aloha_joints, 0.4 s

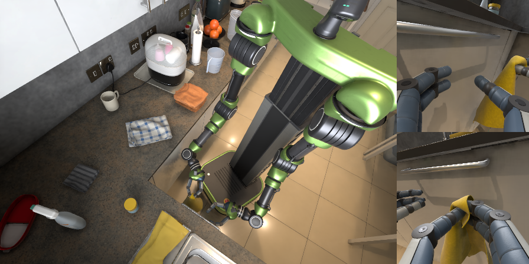R joints -14 -3 64 94 -73 -20, 472 61 811, 67 72 -16, 72 -69 -6, 0, tips 0 -4 145, 12 3 147, -12 4 147. L joints 32 -14 69 90 -89 -29, 445 194 802, 95 -30 -8, -29 -95 7, 34, tips 0 26 145, 12 -25 147, -12 -25 147. Torso joints 674. Base. Camera 678 267 1903, -35 -42 -84, -84 53 9
[0.557, -0.247, 1.205, 1.565, -1.548, -0.509, 0.27, 0.000, 0.026, 0.145, 0.012, -0.025, 0.147, -0.012, -0.025, 0.147, -0.239, -0.051, 1.119, 1.640, -1.280, -0.351, 0.00, 0.000, -0.004, 0.145, 0.012, 0.003, 0.147, -0.012, 0.004, 0.147, 0.674, 0.000, 0.000, 0.000]

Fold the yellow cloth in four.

[0.557, -0.245, 1.202, 1.565, -1.549, -0.510, 0.27, 0.000, 0.026, 0.146, 0.012, -0.025, 0.147, -0.012, -0.026, 0.146, -0.239, -0.051, 1.121, 1.640, -1.280, -0.350, 0.00, 0.000, 0.024, 0.126, 0.012, -0.020, 0.133, -0.012, -0.021, 0.133, 0.717, 0.000, 0.000, 0.000]
